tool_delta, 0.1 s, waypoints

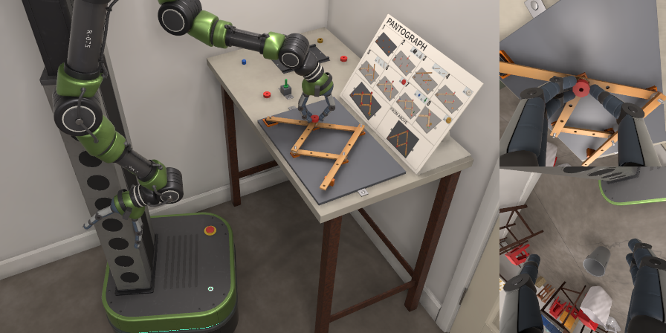R -429 1151 961, -52 85 -14, 85 52 -1, 126, tips 0 -75 146, 12 74 147, -12 74 147. L 161 1013 1288, -1 100 0, 99 1 -13, 18, tips 0 18 146, 12 -18 146, -12 -17 147. Base. Camera 1869, -3 69 73, 100 4 0

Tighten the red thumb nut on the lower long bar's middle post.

R500500500499500500500 L500500500500500480504t500502500i500497500m500497500 B500500500
